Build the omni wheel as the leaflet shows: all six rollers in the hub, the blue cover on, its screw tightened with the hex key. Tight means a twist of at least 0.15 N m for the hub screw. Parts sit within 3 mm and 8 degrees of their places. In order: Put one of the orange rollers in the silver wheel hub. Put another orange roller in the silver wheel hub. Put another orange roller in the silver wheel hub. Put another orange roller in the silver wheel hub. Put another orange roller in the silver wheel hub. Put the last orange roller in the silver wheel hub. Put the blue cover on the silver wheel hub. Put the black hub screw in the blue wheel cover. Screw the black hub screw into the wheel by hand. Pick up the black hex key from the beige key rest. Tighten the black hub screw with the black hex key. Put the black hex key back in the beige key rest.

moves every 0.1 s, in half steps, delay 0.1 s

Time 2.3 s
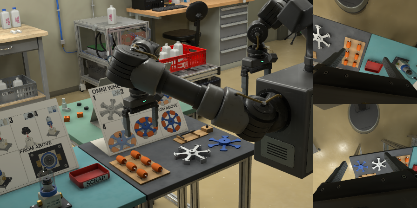C521 R578640635500600500422500438110e615569685 L473663615500600500422500437110e468588555

hold
B505500500
B517500500
B533500500
B546500500
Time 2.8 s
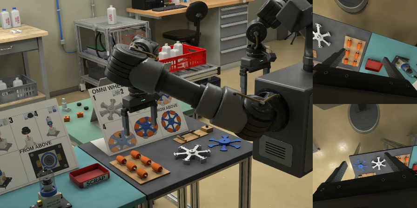C521 R576639637500600500422500438110e614569687 L472663617500600501422500437110e466588557

B553500499
B554500499
B550500500
B538500500
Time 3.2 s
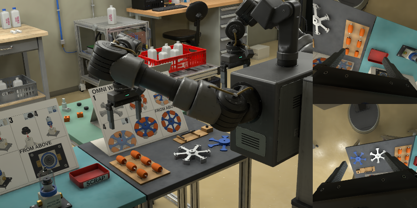C521 R561640657500600500422500438110e601569703 L456664637501600500422500438110e453588574

B523500500
hold
hold
hold
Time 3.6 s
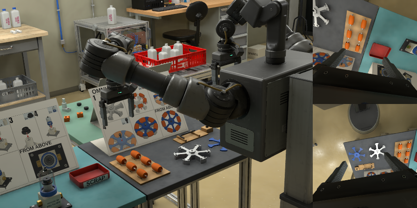C521 R556640663500600500422500438110e594569712 L451664643501600500422500438110e447588582

hold
hold
hold
L500500500
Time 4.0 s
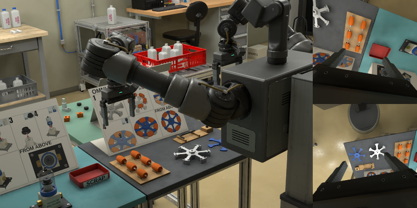C521 R556640662500600500422500438110e594569712 L452664642500600500422500438110e447588582

hold
hold
hold
hold
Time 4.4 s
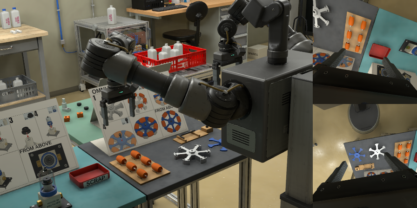C521 R556639662500600500422500438110e594569712 L452663642500600500422500438110e447588582

R501504504500504500460 L500500502500546500500e516466498
R503506506500508500500e512494500 L500500500500592500500e530438500
R507514511500514500500e521488503 L502498498500622500500e532440500
R512520519500520500500e529486504 L504498498500626500500
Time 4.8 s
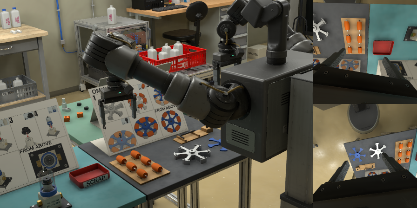C521 R556640663500600500420500440090e594569712 L452664642500600500404500471110e449582582

R513530527500528500500e530492510 L502498500500626500500
R512534533500536500500e534494514 L498500502500626500500
R512538535500540500500e534494512 L498500500500624500500
R517542536500544500500e535492510 L500500500500626500500
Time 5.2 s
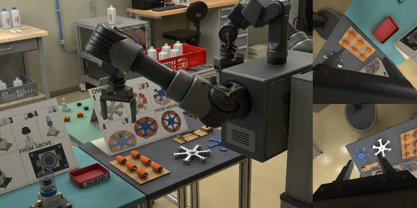C521 R559646668500600500410500457070e600566713 L452664642500600500414500551110e452577582

R519542536500542502500e530502514 L502498500500626500500e502496500
R519542538500544502500 L502498500500628500500
R517542538500542500500 L500500500500626500500e494510497
R517542538500542500500 L498502502500618500460
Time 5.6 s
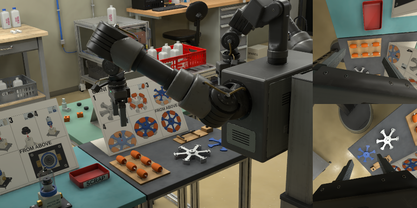C521 R562654675500600500401500485070e605567716 L452663642500600500480500598110e453575583

R517542538500542500500 L500508502500584500460
R517542536500544500500 L502514500500544500460
R519542538500544500500 L508528501500522500460
R517542538500542500500 L510542503500522500460
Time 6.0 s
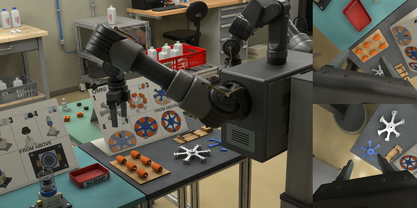C521 R565663682500600500401500514070e608574722 L452665642500600500529500596083e453577583

R517542538500542500500 L513558506500530500466e479540513
R517542538500542500500 L515572506500536500500
R517542536500542500500 L515580506502540500500
R517542536502542500500e519530520 L517580506502544500500e476562521
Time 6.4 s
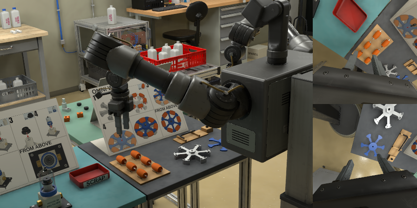C521 R569671690500600499409500541070e612581728 L455677643500600500548500588042e450583586

R517542536502542500500e521528520 L517580508500544500500
R517540536500542500500 L517580506500542500500
R517542538500542500500 L515574506500538500500
R517542538500542500500 L515566506502532500500e491550521
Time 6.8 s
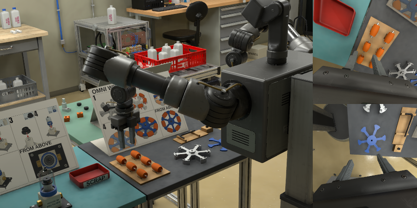C521 R572679697500600499424500565070e616588732 L458693645500600500571500570042e446594591

R517542538502544500500 L511564505502524500500e488558516
R517542536502542502500 L508560501500516500500e490554513
R517542536502542502500 L502548500500510500500
R516540534500540500500 L502532500
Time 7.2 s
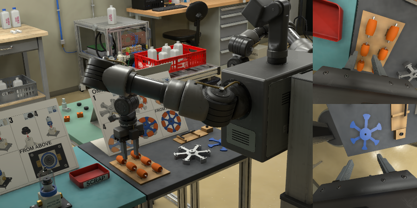C521 R575687704500600500445500584070e621595736 L460705645500600500581500559042e444604594

R514532530500534500500
R511526525500528500500 L502504500
R508518515500520500500 L500500500
R505512509500512500500
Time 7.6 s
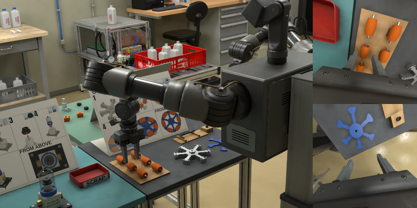C521 R577693709500600500465500594070e625601738 L460707645500600500582500558042e444607595

hold
hold
R500500500
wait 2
L500506500
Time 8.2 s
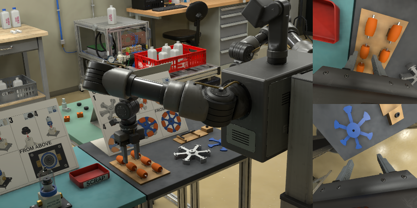C521 R578695710500600500468500595070e626602739 L460708645500600500582500558042e444607595

L498516500
L498530500
L498540500
L498536500
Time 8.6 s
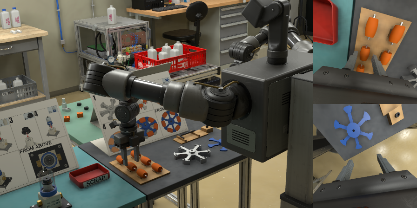C521 R578695710500600500468500595070e626602739 L460711646500600500582500558042e444609596

L500526500
L500514500
hold
hold
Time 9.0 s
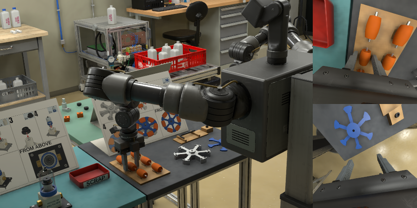C521 R578695710500600500468500595070e626602739 L460716646500600500582500558042e444613597

L500498500500500502480
hold
L500500500500500500500
hold
hold
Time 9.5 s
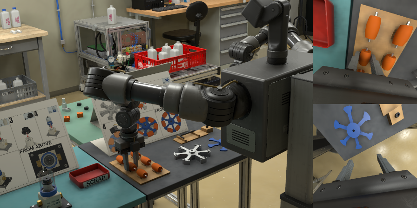C521 R578695710500600500468500595070e626602739 L460716646499600500582500558029e444613597

hold
L500498500500500500492
L500488500
L502476500
L511460505
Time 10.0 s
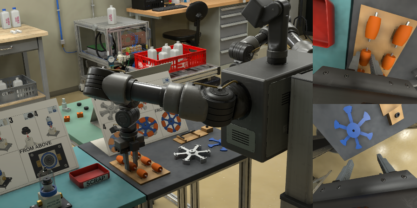C521 R578695710500600500468500595070e626602739 L459715646500600500582500558028e444613597

L526454511
L545464518498500498500
L562482526
L583494536496500497500e531490567
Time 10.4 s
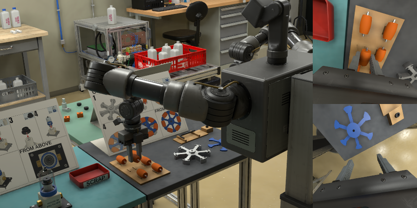C521 R578694710500600500468500595070e626602739 L465708648500600500582500558028e445608598

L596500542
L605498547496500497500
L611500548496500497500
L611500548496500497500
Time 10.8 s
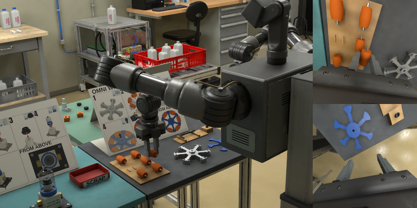C521 R578695710500600500468500595070e626602739 L483707656502600497582500558028e451607612

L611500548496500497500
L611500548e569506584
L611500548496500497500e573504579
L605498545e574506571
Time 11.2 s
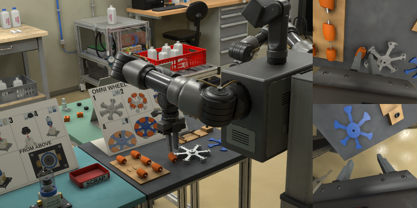C521 R578694710500600500468500595070e626602739 L505707665504600494582500558021e463609629

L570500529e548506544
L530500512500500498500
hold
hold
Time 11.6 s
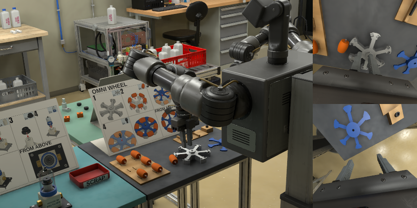C521 R578695711500600500468500595070e626602739 L516707671505600493582500558021e473610638

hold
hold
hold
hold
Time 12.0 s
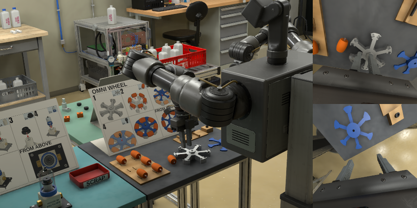C521 R578695710500600500468500595070e626602739 L516708670505600493582500558021e473610638

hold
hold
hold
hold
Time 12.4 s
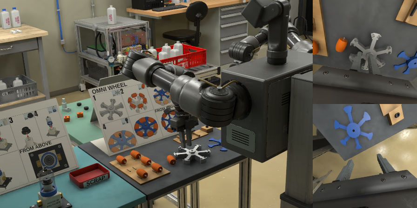C521 R578695710500600500468500595070e626602739 L516708670505600493582500558021e473610638

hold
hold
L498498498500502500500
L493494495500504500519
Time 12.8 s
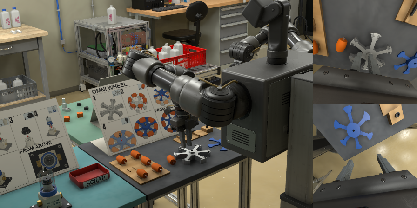C521 R578695710500600500468500595070e626602739 L516708670505600493582500558021e473610638

L482492486502510502500
L469492476504518503500
L453494466506528503500
L445494461508534503500
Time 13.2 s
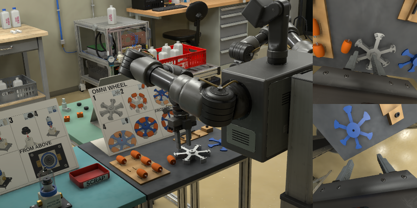C521 R578695710500600500468500595070e626602739 L512706667503600494586500551040e471608636

L445496461508532503500
L453500466506528503500
L466504474504520503500
L480506484502514502500
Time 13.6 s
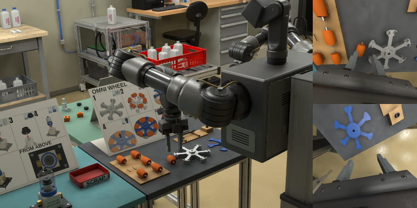C521 R578695710500600500468500595070e626602739 L502706660501600499595500532040e463606627

L491504493
L496502499500502500500
hold
hold
hold
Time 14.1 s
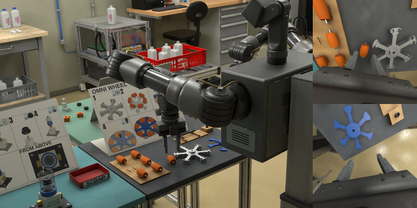C521 R578695710500600500468500595070e626602739 L500707659500600500596500528040e460607625

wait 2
L498510498
L498522498
L498542498
L498554500e502536512
L498550500502500502500
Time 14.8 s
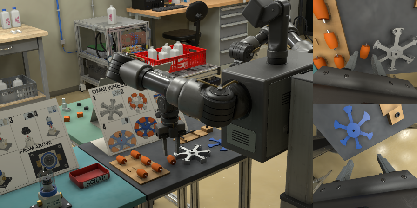C521 R578695710500600500468500595070e626602739 L500711659500600499596500528040e460610625

L500536500
L502518500
hold
hold
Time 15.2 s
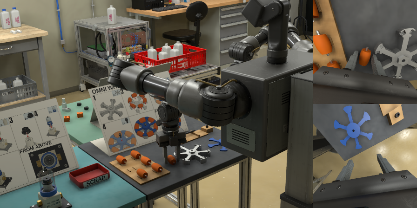C521 R578695710500600500468500595070e626602739 L500718659499600500596500528040e461615627

L500500498500500500482
hold
hold
hold
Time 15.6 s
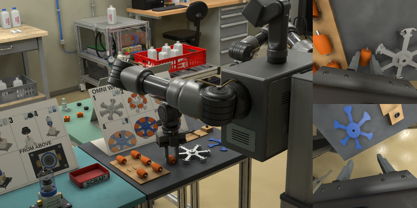C521 R578695710500600500468500595070e626602739 L500718659499600500596500528029e460615627

L500498500
L500486500500500500492
L502470502
L509452505498498498500
L522444511498494498500
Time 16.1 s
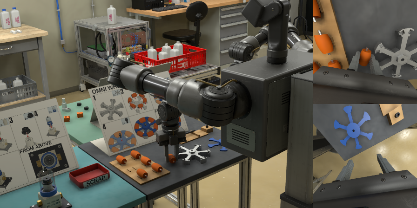C521 R578695710500600500468500595070e626602739 L500716659499600500596500528028e460613626

L541456523496488499500
L561478535494484497500
L583494550492478497500
L596498560491474495500e580512572
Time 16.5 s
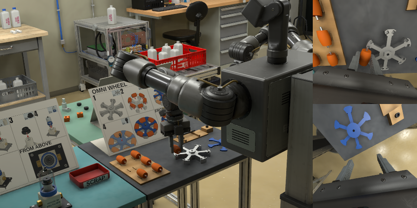C521 R578694710500600500468500595070e626602739 L507708663501600498594500535028e465608631

L603500562491472495500e588512571
L600500558493474495500
L584508546494478497500
L563516534496484497500
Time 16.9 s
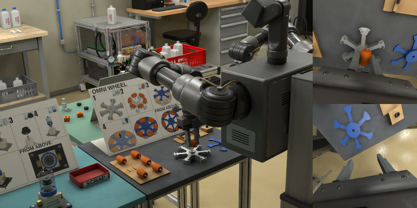C521 R578695710500600500468500595070e626602739 L525708674505600492586500551028e481611644

L537522521498490498500
L520520512498494498500
L507512505
hold
